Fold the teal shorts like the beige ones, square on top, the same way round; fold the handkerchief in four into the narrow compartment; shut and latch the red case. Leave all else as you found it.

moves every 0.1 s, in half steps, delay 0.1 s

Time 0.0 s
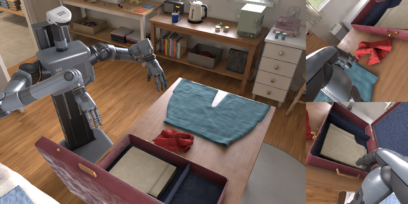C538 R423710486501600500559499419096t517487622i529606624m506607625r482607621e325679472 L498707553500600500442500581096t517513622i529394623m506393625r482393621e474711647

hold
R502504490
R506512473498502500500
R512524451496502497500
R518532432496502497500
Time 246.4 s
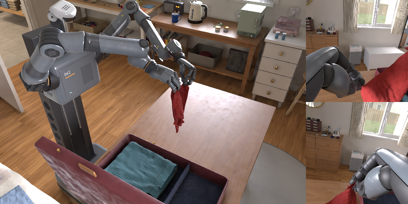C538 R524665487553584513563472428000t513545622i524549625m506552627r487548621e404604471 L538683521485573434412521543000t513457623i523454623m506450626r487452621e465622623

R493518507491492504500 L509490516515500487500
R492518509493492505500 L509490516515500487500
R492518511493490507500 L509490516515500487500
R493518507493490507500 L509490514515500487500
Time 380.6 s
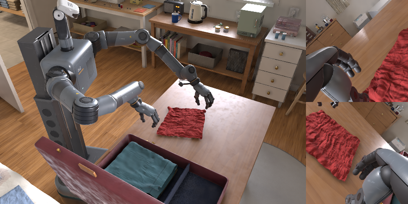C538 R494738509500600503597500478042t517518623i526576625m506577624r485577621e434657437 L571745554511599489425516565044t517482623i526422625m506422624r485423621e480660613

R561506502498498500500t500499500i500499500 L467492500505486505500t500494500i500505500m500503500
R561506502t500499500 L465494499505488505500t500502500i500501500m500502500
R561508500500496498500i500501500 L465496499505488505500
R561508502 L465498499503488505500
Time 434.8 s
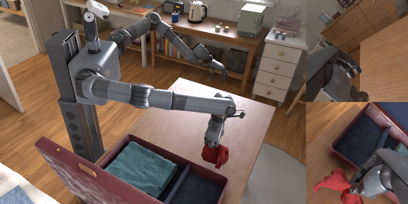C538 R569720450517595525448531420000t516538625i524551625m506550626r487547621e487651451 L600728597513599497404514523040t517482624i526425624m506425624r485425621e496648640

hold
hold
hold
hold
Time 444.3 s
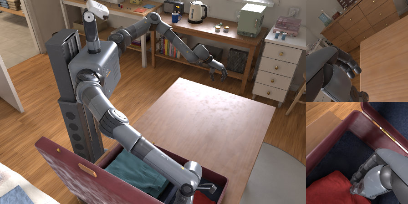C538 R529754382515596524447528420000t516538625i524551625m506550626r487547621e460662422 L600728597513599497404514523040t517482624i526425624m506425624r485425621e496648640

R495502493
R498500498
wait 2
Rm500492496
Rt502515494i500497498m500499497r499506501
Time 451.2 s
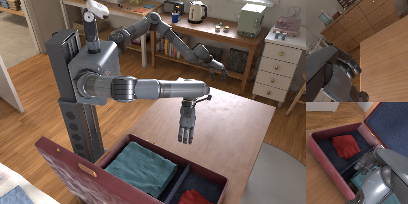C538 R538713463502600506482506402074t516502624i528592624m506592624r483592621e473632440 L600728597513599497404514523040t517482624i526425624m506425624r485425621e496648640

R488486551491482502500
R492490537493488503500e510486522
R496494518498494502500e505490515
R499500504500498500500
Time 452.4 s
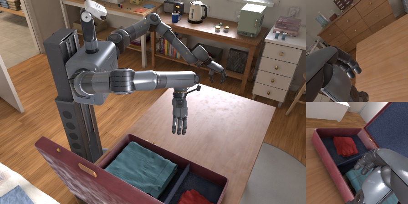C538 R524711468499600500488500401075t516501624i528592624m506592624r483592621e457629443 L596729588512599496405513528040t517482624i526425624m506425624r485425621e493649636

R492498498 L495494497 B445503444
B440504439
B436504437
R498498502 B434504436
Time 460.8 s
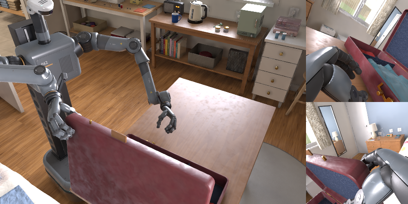C538 R427663423577557470476483404065t517505624i527586625m506588624r484589621e310624461 L510742502451534420417509555036t517479623i526427624m506427624r485427621e468671600

R515508526493500505500
R513506519495500503500
R506504509i500499500
hold
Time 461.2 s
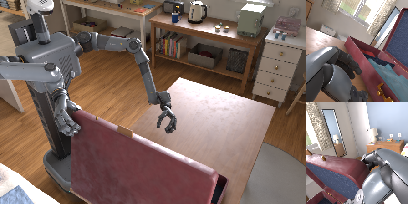C538 R430664428575558467477477406065t517505624i527586625m506588624r484589621e314623461 L510742502451534420417509555036t517479623i526427624m506427624r485427621e468671600

hold
R506504511497500504500i500500499e513490505
R514508523493500505500
R525514540489500506500i500499500
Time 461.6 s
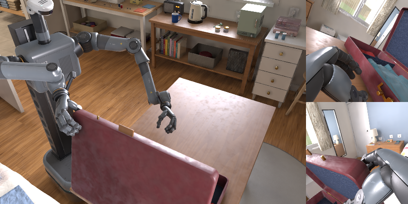C538 R431665429574558466477475406066t517505624i527588624m506588624r484589621e317621462 L510742501451534420417509555036t517479623i526427624m506427624r485427621e468671600

R531520547486500507500
R532524551486500509500
R531526549485500511500
R529528549486500509500
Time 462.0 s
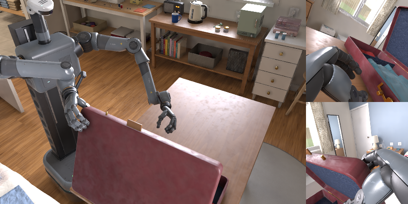C538 R437669439570559460479465409066t517505624i527588624m506588624r484589621e330620463 L510742502451534420417509555036t517479623i526427624m506427624r485427621e468671600

R529530547486500509500
R528532544486498509500
R526536544486498509500
R526538542486500509500
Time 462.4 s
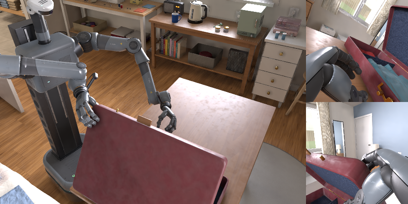C538 R443676449566559454482453413066t517505624i527587625m506588624r484589621e344620466 L510742502451534420417509555036t517479623i526427624m506427624r485427621e468671600

R526538542486500509500
R524540542486500509500i500501500
R523544539486500509500
R521546537486500509500e565520533
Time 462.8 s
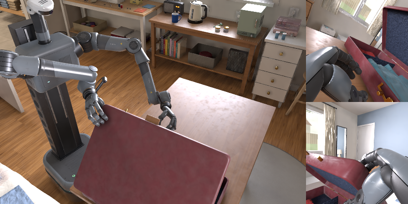C538 R448684456562559449485444418066t517505624i527587625m506588624r484589621e355623470 L510742502451534420417509555036t517479623i526427624m506427624r485427621e468671600

R521546535486500509500e565514544
R520548533486500509500e565514552
R518550532486500509500t500501500e560522549
R518552530486500509500e557526552
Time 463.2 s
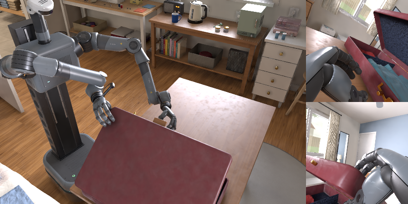C538 R453695465558557441490434426067t517505624i527588625m506588624r484589621e372628481 L510742502451534420417509555036t517479623i526427624m506427624r485427621e468671600

R517554528485500511500e553532551
R515552526486500509500e545538542
R514552523486500509500e541540541
R511548518488500508500e533538537
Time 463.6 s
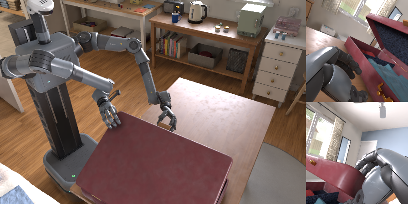C538 R457705470554554436495426433067t517505624i527588625m506588624r484589621e381634489 L510742502451534420417509555036t517479623i526427624m506427624r485427621e468671600

R509546516490500508500
R508542512490500508500t500502500
R506538509491500506500
R504536509491500506500
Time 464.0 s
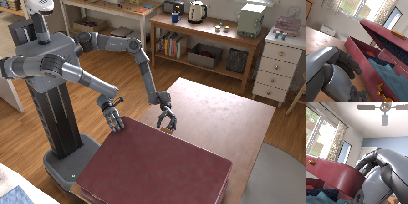C538 R459717474550551430500420440066t517505623i527588625m506588624r484589621e388645497 L510742502451534420417509555036t517479623i526427624m506427624r485427621e468671600

R504534509491500504500
R503530507493498505500
R503526505495498505500
R503522505495500503500
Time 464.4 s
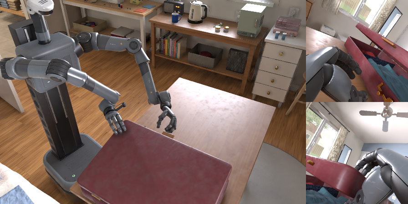C538 R460723475549549428503416445066t517505623i527588625m506588624r484589621e390650500 L510742502451534420417509555036t517479623i526427624m506427624r485427621e468671600

R501522504495500503500
R500516502495500503500
R500510500
hold
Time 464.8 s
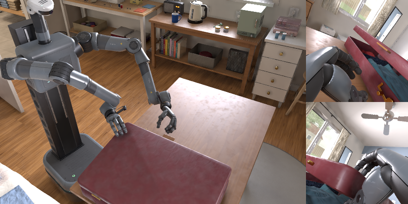C538 R460728476547547426505414449066t517505623i527588625m506588624r484589621e392656502 L510742502451534420417509555036t517479623i526427624m506427624r485427621e468671600

hold
Rt500502501
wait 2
R498502500t500503500
R498506500
R496510501t500503500e500514492
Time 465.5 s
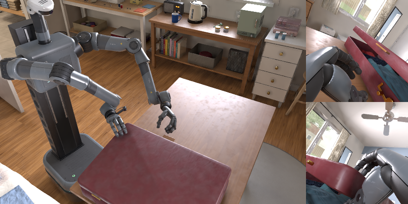C538 R460728476547547426505414449066t517505624i527588625m506588624r484589621e392656502 L510742502451534420417509555036t517479623i526427624m506427624r485427621e468671600

R493510503e500516490
R493508505e501510496
R493504505e500502500
R493502507e500500500
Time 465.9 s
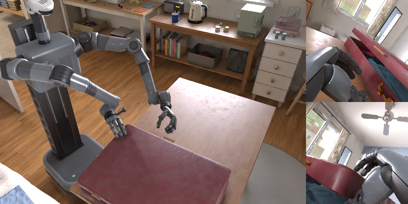C538 R459731477547547426505414449065t517506624i527588625m506588624r484589621e391658501 L510742501451534420417509555036t517479623i526427624m506427624r485427621e468671600

R491502506e500502498
R491502504
R493500505
R493500505
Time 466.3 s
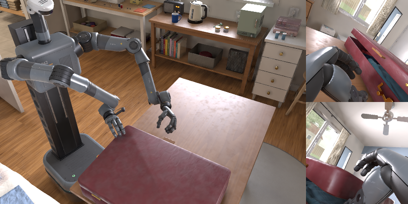C538 R458731478547547426505414449065t516506624i527588625m506588624r484589621e391658501 L510742502451534420417509555036t517479623i526427624m506427624r485427621e468671600

R493500505
R493500505t501501499
R493500503
R493502503
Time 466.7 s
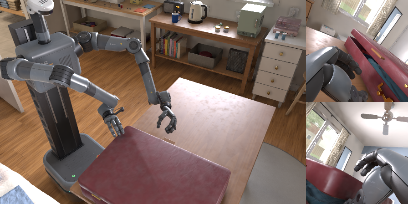C538 R456731479547547426505414449066t517506623i527588625m506588624r484589621e391658501 L510742502451534420417509555036t517479623i526427624m506427624r485427621e468671600

R493502503
R495502503500500502500
R497502504499500504500t500502501
R497504504
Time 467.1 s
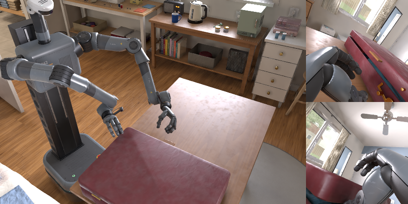C538 R455732479547548426506414449067t517505623i527588625m506588624r484589621e391658501 L510742502451534420417509555036t517479623i526427624m506427624r485427621e468671600

R495506503502498502500
R498506502501498504500
R500506502501498506500t500499500
R502506502502496513500
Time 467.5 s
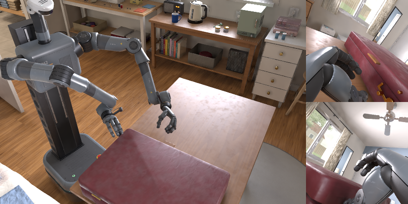C538 R455733480546549426509415449065t517507624i527588625m506588624r484589621e391658501 L510742502451534420417509555036t517479623i526427624m506427624r485427621e468671600

R504506503504494519500
R507506504506492522500
R511508504504492521500e495488487
R512506502503494517500e496494489
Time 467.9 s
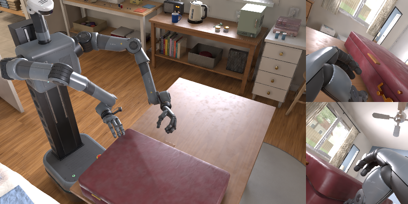C538 R455735481543556429521418447066t517506624i527588625m506588624r484589621e391655500 L510742502451534420417509555036t517479623i526427624m506427624r485427621e468671600

R508504502502496513500e498498491
Re499498496
R500500500502500502500
R500500500
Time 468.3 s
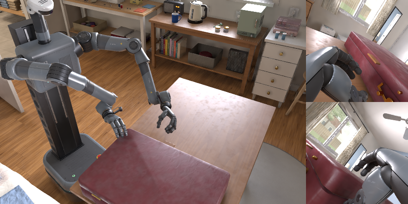C538 R457736481539561431530421447066t517506624i527588625m506588624r484589621e390654498 L510742502451534420417509555036t517479623i526427624m506427624r485427621e468671600

hold
L498500498
R500502500 L492504490499500504500
L486510479498500508500
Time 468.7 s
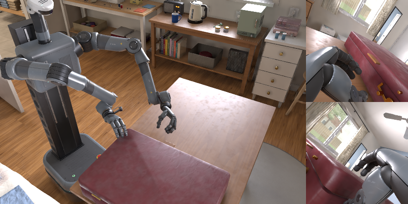C538 R457736481539562432531421446066t517506624i527588625m506588624r484589621e390654498 L509742501451533420417508555036t517479623i526427624m506427624r485427621e468671599

R498504500 L478516469500498512500
R498506500 L473520462499498514500
R500508500 L473518462497498516500
R500506500 L477516465497498516500
